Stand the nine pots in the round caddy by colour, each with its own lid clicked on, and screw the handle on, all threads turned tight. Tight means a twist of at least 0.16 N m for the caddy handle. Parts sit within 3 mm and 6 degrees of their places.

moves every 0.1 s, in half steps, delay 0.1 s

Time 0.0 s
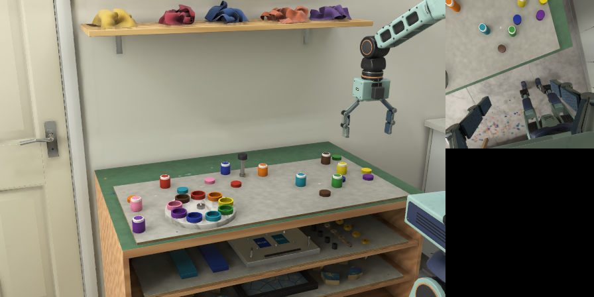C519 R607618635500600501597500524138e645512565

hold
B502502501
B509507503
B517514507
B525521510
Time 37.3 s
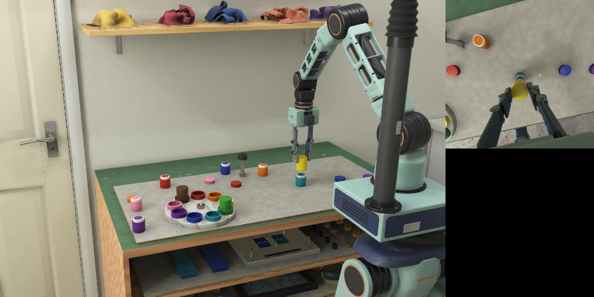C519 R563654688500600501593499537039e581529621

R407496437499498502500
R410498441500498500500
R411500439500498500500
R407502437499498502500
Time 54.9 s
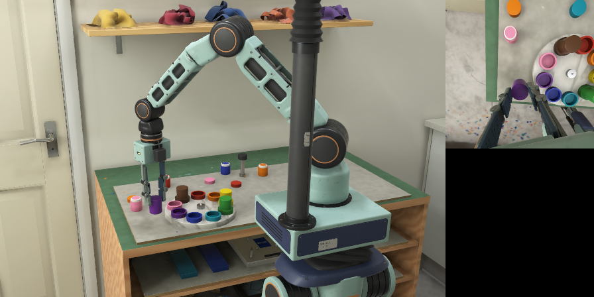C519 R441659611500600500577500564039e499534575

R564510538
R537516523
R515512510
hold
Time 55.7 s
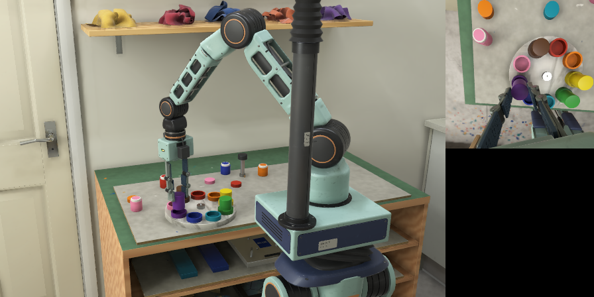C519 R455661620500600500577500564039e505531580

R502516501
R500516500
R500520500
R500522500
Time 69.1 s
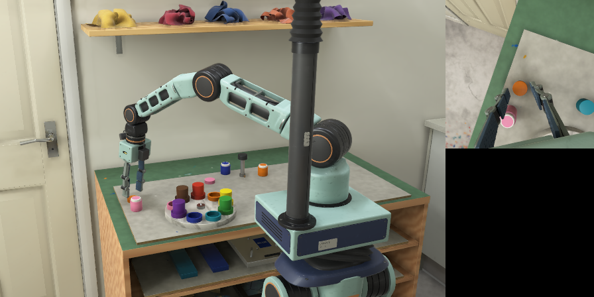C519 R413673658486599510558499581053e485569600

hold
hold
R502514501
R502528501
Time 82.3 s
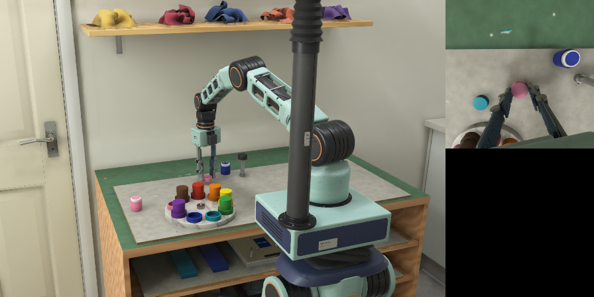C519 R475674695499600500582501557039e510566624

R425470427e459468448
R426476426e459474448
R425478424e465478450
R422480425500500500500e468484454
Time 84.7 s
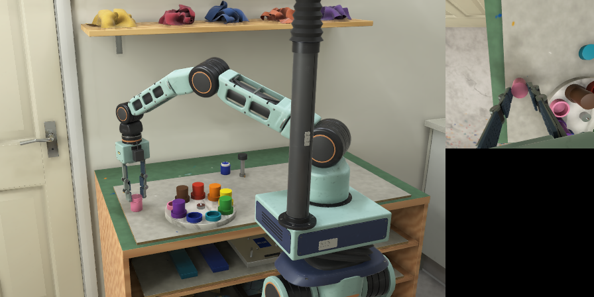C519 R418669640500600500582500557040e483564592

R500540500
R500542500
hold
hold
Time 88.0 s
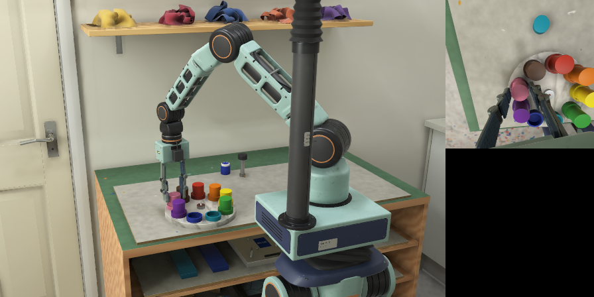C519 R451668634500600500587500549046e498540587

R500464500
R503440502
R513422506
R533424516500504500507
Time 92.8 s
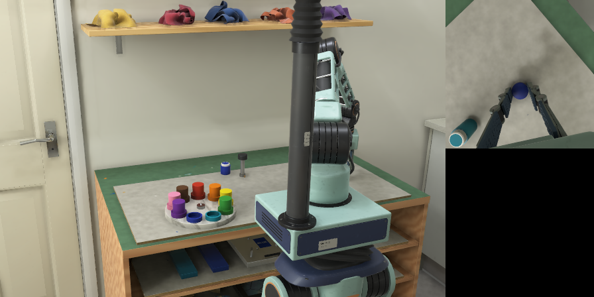C519 R607678702502598517600500490039e569555632

R489486503500498500500
R473470505500496500500
R447456509500494500500
R422452515500492500500
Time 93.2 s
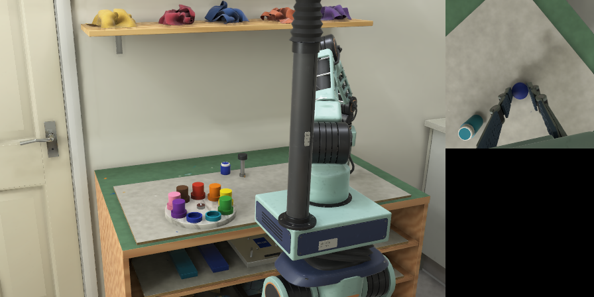C519 R603674703502598518600500492039e567553631

R406454519500490500500
R401460518499488502500
R398462519499488502500
R398466519500488500500
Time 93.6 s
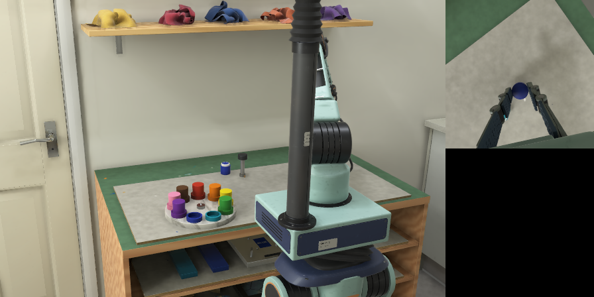C519 R582664707500598518600500500039e556547627

R395466521500488500500
R396470520500488500500
R396474520500488500500
R396476520500488500500e450508497
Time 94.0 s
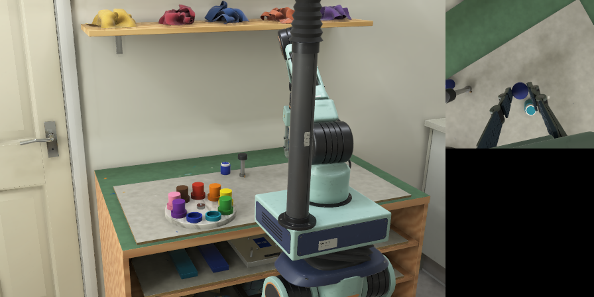C519 R559657711499598518600499509039e545544625

R392478522499488502500
R392484522499488502500
R392486522502488501500
R390488521502486501500
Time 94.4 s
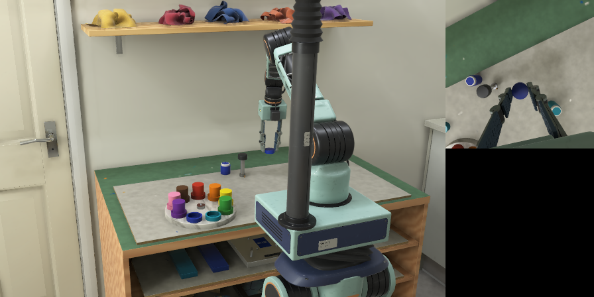C519 R532652716497599517598500519039e533548624

R393492520500486500500
R393496520500488500500
R393500520502488501500
R398508519502488501500
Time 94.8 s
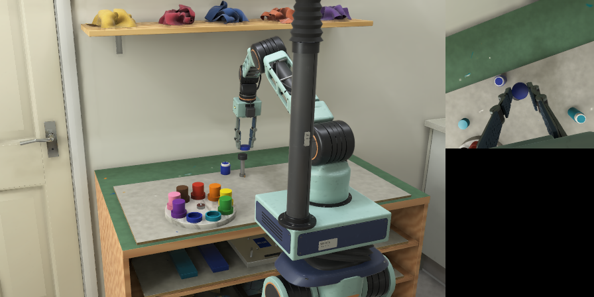C519 R511651720496599516596500528039e526554626

R422530515502492501500
R446550511501494503500
R474552507
R493544503
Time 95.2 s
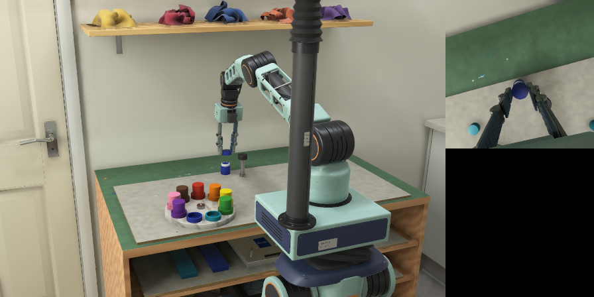C519 R496659723494599516594500534039e520565629

R500526500500500500500
hold
hold
hold
hold
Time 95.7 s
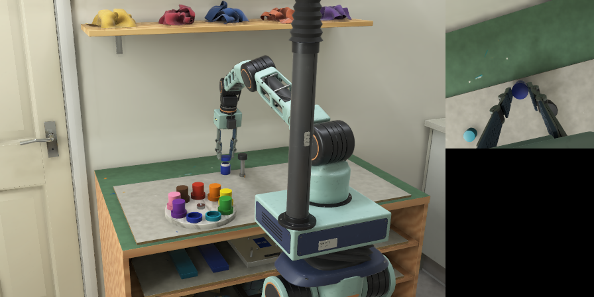C519 R496663723494599516594500534039e520569630

R501512498502500501500
R499522497
R499524497502500501500
R500520500
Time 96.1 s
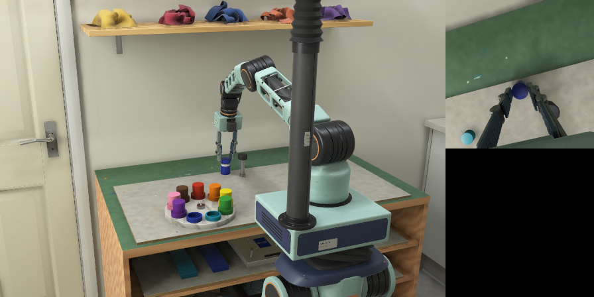C519 R496666723494598517594500533039e520569630

R500522500
R500528500
R501534498
R501546498
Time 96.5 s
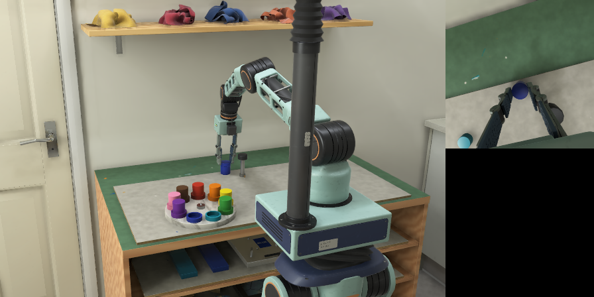C519 R496669723493598518594500533039e519570631

R501546498
R501542498497500498500
hold
hold
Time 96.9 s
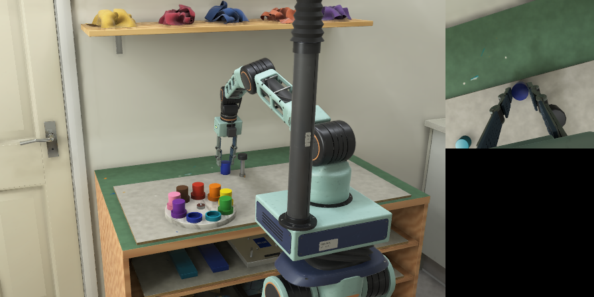C519 R495670723493598519594500533039e519571631

R501512498
R500486496
R497452482498498499500e489460479
R493424465500496500500
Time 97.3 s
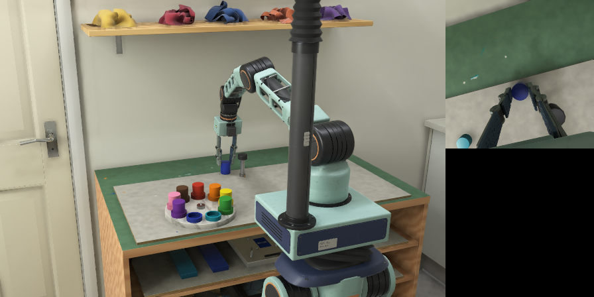C519 R495669723494598518594500534039e519570630

R485428437500494500500
R479448416498490499500
R475460400498488499500
R476466395498488499500
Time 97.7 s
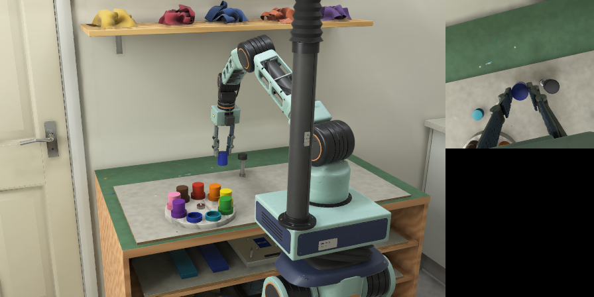C519 R491654705492598518592500540039e516547615

R474474394498488499500
R473478393498488499500
R474482391498488499500
R475486392498488499500
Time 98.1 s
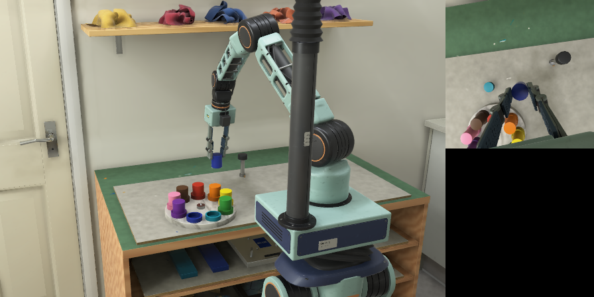C519 R486649684491598518588499547039e517536603

R475492390497488501500
R474496391498488499500
R472500390500488500500
R474504391500488500500
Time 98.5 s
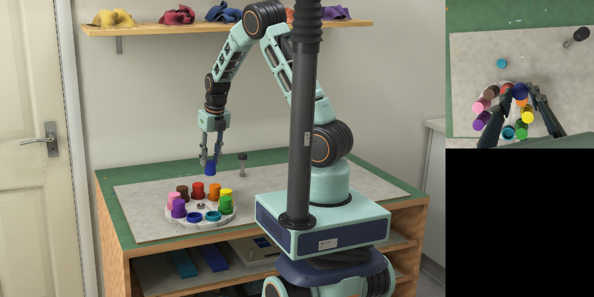C519 R480648660490598517583499555039e519526589

R475510392497488501500
R474514394497488501500
R473520396498488499500
R474524394500488500500
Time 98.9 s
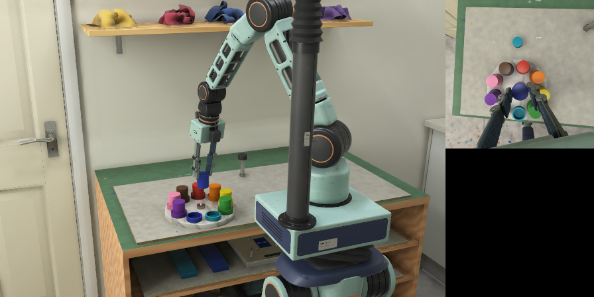C519 R474650636487598516578500563039e521520578

R477528401500488500500
R480532412500490500500
R483534433498492499500
R489530458
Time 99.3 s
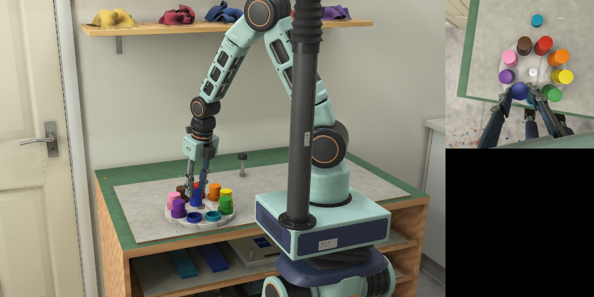C519 R469657616487598516573499569039e519519569

R496516481499498502500
R500504496
hold
hold
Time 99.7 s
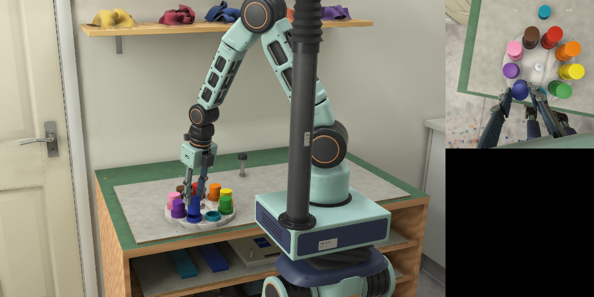C519 R468660612486598515572500570039e517520569

hold
hold
R500506500
R501512498
R501516498502500501500
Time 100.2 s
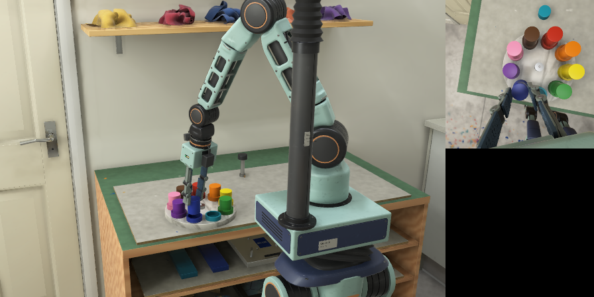C519 R468661612486598515572500570039e516521569

R500516500
R500520500
R502522501
R502514501
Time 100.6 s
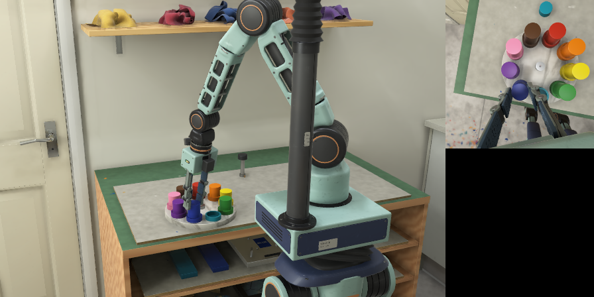C519 R468664612485598516571500570039e514522570

hold
hold
R500502500500500500510
R500502500500500500507
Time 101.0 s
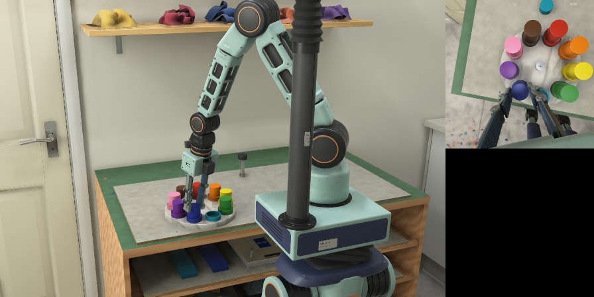C519 R468666612485598515571500570039e513523571

hold
hold
R500488500
R500468500e518486478
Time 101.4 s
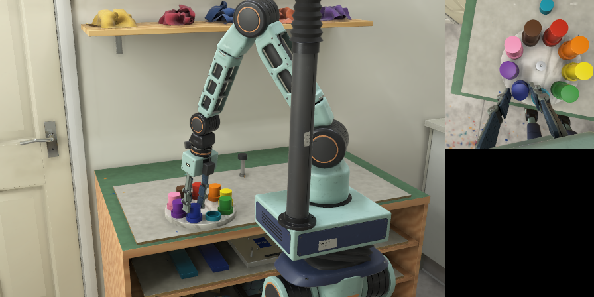C519 R468666612485598515571500570046e513523571

R499448506
R494434520498500499500
R490438546495502497507
R484456570494502494500
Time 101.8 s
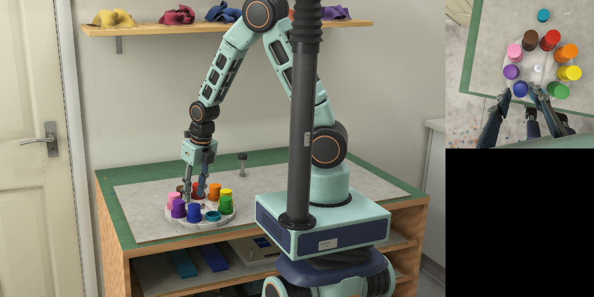C519 R468656614485598515571500570046e519519567

R480476589494504494500
R479490598494504494500
R480502600494504494500
R480514600494504494500
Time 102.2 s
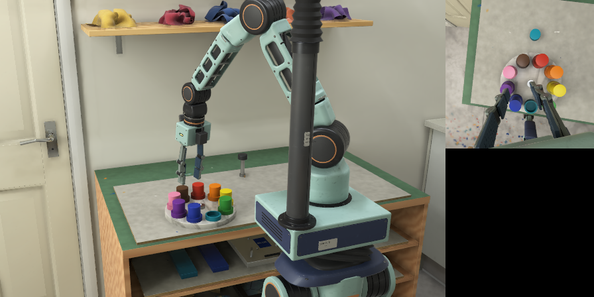C519 R464649632490599511573500568053e516522576

R478526599494504494500
R479534598494504494500
R481542594494502494500e455576568
R481550590495502497500
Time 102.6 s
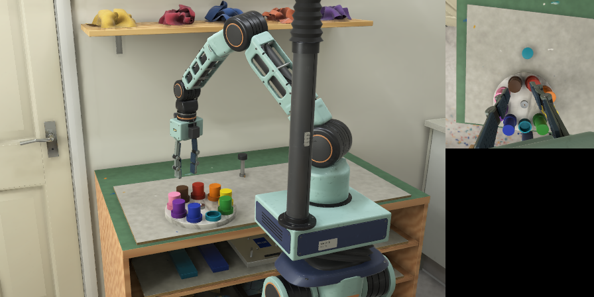C519 R460654654496600505575500566053e506535591

R481558583497504498500
R484560575497504498500
R487556558499502497500
R490546539500502500500
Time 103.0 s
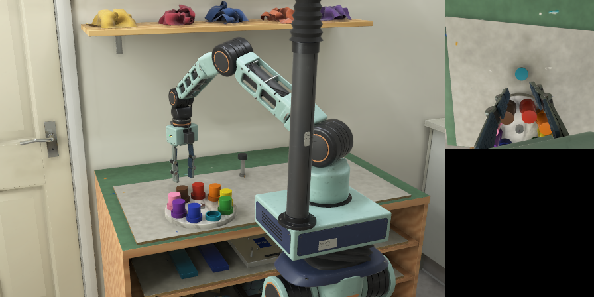C519 R456668673500600500577500564053e498559609

R494528520500500500500
R497510508
R497502501502500501500
hold
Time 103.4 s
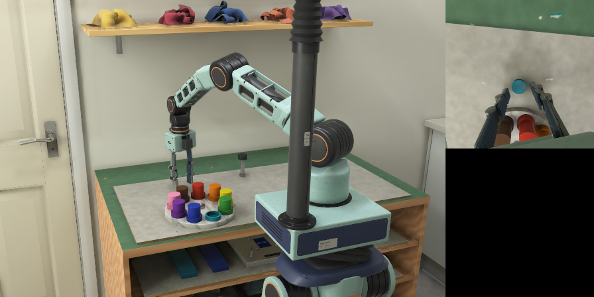C519 R455673677501600499577500564053e497564612

hold
R500514500
R501530498
R501530498
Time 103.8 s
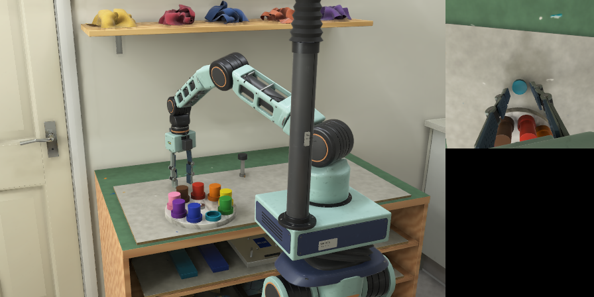C519 R455674677500600500577500564053e497564612

R500518500500500500472
R500508500
hold
hold
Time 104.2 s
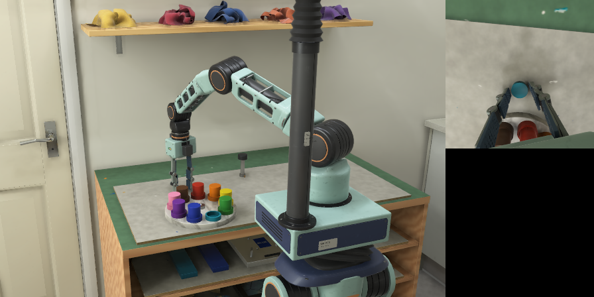C519 R455679677500600500577500564040e496567612

hold
hold
hold
R511488502
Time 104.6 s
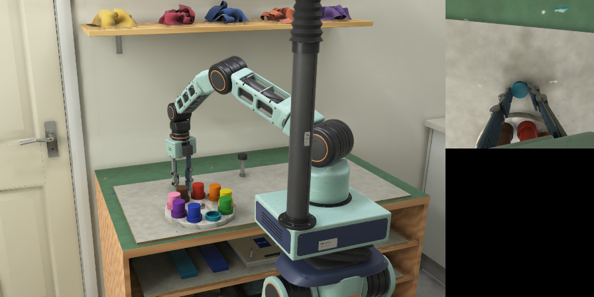C519 R455679677500600500577500564039e496566612

R528474504
R557464507
R582466512
R598470514
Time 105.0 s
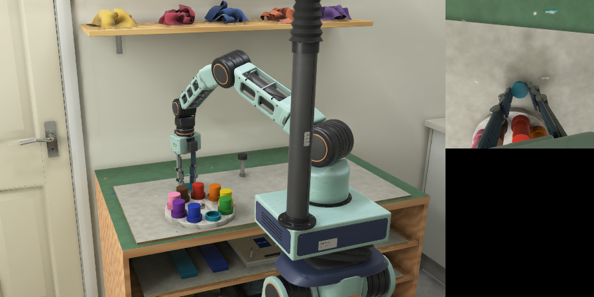C519 R464673678500600500577500564039e502557612

R605474514
R607476513e546456503
R610478512e546462503
R607480513e548466506
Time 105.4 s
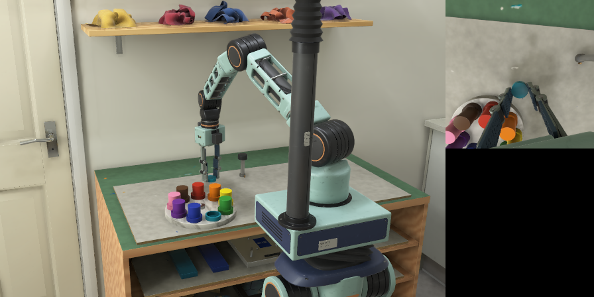C519 R484668681500600500577500564039e511549613

R609482514e551472509
R609484514e551476509
R609486514e550480510
R609486514e550482510
